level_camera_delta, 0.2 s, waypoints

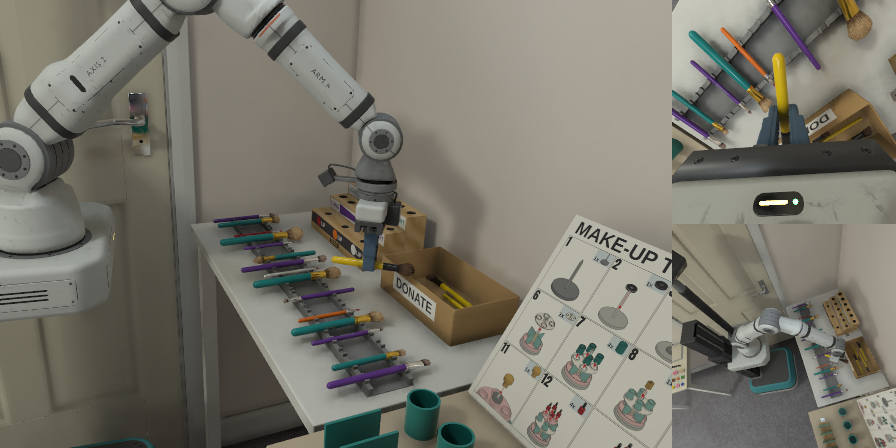R 78 414 932, -1 100 0, 21 1 98, 12. Camera 522, 2 35 94, 100 -4 0

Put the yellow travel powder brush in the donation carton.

R540500500500537499488
